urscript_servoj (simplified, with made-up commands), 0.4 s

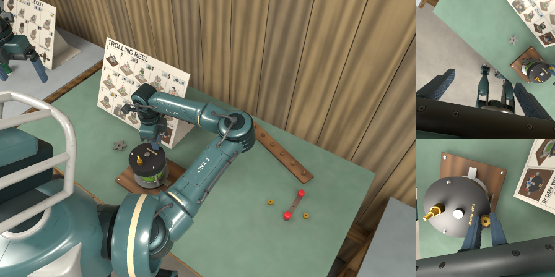R joints 104 36 -102 105 -80 84 -21, 441 -131 148, 0 0 -100, 100 -5 0, 17. L joints 147 33 -122 81 -46 102 -140, 438 208 415, -1 0 -100, 0 -100 0, 110. Torso joints 372. Base. Camera -223 -403 990, 64 9 -77, 11 -99 -3
right: servoj([1.8160, 0.6328, -1.7818, 1.8275, -1.3989, 1.4623, -0.3584])
right: rq_move(216)
left: servoj([2.5655, 0.5727, -2.1257, 1.4163, -0.7948, 1.7807, -2.4495])
left: rq_move(0)
set_torso([0.372])
set_base([0.000, 0.000, 0.0000])

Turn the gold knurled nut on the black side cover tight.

right: servoj([1.8554, 0.6243, -1.8337, 1.8249, -1.3695, 1.4277, 0.5724])
right: rq_move(231)
left: servoj([2.5654, 0.5734, -2.1261, 1.4185, -0.7954, 1.7793, -2.4487])
set_base([0.000, 0.000, -0.0001])
